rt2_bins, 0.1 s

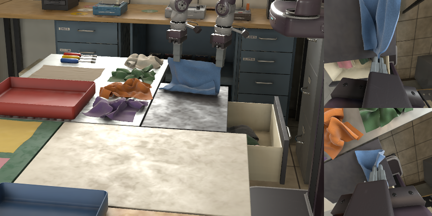R 519 22 921, 1 0 -100, -22 -98 0, 4. L 342 75 921, 4 -1 -100, -32 -95 0, 3. Base. Camera 327 2074 1456, 11 -93 -34, -99 -13 2

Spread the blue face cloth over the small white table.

0 128 127 134 127 128 118 247 130 131 135 128 130 122 239 128 128 128
